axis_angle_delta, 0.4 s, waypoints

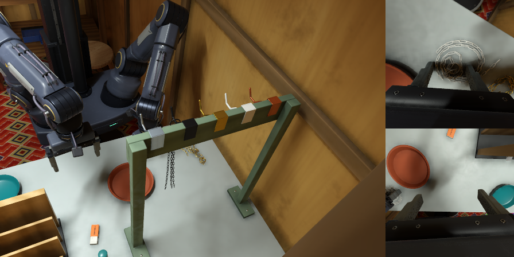R 464 -160 202, 0 0 -100, 0 -100 0, 110. L 399 107 16, 0 0 -100, -26 97 0, 65. Camera 1031 -244 973, -50 44 -74, 53 84 14

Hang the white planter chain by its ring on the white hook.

right position: 0.0 0.0 0.0
left position: 0.0 0.0 -0.4; rotation: -0.20 -0.90 0.38 0.2
